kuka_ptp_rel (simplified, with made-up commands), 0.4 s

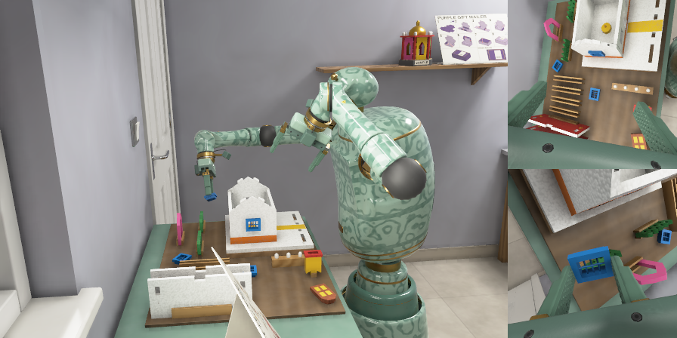R joints 94 34 -77 68 -100 96 10, 614 -148 928, -6 53 -85, 13 84 52, 46. L joints 138 79 -75 134 153 -104 -3, 362 242 1154, 41 -38 -83, -88 8 -48, 110. Torso joints 238. Base. Camera 549 1468 1479, -6 -96 -28, -100 7 -3

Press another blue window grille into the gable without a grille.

R: PTP_REL {A1 -10.63, A2 10.30, A3 8.97, A4 10.51, A5 11.98, A6 -3.23, A7 19.10}
R: GRIP(41.4)
